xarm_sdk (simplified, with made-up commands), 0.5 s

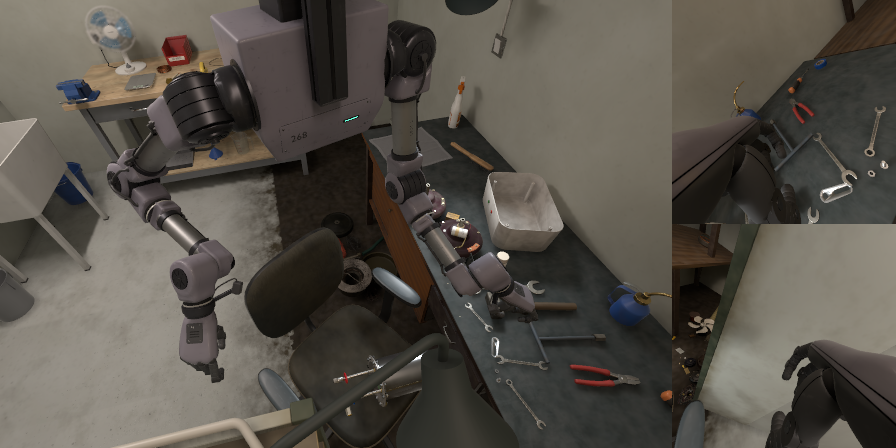R 244 -393 1066, 0 0 -100, 90 -44 0, 25, tips 15 18 109, 23 74 110, 5 43 74, -11 40 66, -27 38 60. L 463 344 905, 0 0 -100, -61 -79 0, 20, tips 15 -22 108, 23 -71 110, 5 -43 74, -11 -40 66, -27 -38 59. Base. Camera 648 -269 1818, -62 29 -73, 48 87 -6
right.set_servo_cartesian([243.9, -392.9, 1065.6, -180.0, -0.2, 64.0])
right.set_gripper_position(225)
right.move_thumb(15.5, 18.5, 108.5)
right.move_index(23.4, 74.4, 109.5)
right.move_middle(5.0, 43.5, 74.3)
right.move_ring(-11.3, 40.5, 66.0)
right.move_little(-27.0, 37.5, 59.6)
left.set_servo_cartesian([463.1, 344.4, 905.4, -179.9, 0.1, -37.9])
left.set_gripper_position(176)
left.move_thumb(15.2, -22.2, 108.4)
left.move_index(23.1, -70.6, 109.5)
left.move_middle(5.0, -43.4, 74.0)
left.move_ring(-11.3, -40.2, 65.9)
left.move_little(-27.1, -37.7, 59.4)
base.move(0.0, 0.0, 0.0)

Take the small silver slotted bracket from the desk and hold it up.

right.set_servo_cartesian([243.8, -393.1, 1018.2, -179.9, -0.2, 64.0])
right.set_gripper_position(222)
right.move_thumb(15.5, 18.4, 108.5)
right.move_index(23.6, 73.8, 109.6)
right.move_middle(5.0, 43.5, 74.4)
right.move_ring(-11.3, 40.6, 66.2)
right.move_little(-27.0, 37.5, 60.4)
left.set_servo_cartesian([463.1, 344.5, 858.0, -179.8, 0.0, -38.0])
left.set_gripper_position(174)
left.move_thumb(15.1, -22.0, 108.5)
left.move_index(22.9, -70.3, 109.7)
left.move_middle(5.0, -43.4, 74.2)
left.move_ring(-11.3, -40.2, 66.0)
left.move_little(-26.9, -38.1, 59.2)
base.move(-0.1, 0.3, 0.0)
